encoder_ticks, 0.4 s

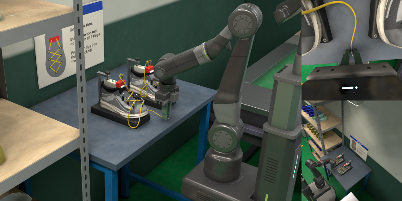R joints -14 4 117 0 59 13, 331 -2 14, 0 0 -100, 1 -100 0, 14. Torso joints 302. Base. Camera -530 1361 859, 51 -74 -44, -82 -58 3
1893,2092,3378,2047,2721,2195,14,302,0,0,2048

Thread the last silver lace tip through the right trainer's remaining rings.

1903,2125,3352,2047,2714,2185,14,302,0,0,2048
